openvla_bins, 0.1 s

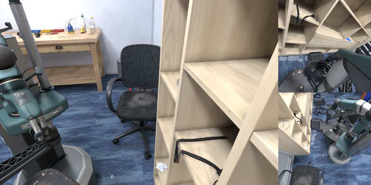R -323 117 517, -7 82 57, 70 45 -56, 83, tips 15 -2 125, 21 96 126, 4 96 125. Camera 486, -1 -85 -52

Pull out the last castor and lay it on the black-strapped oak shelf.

129 134 130 128 119 129 221 128 128 128 128 128 128 128 128 128
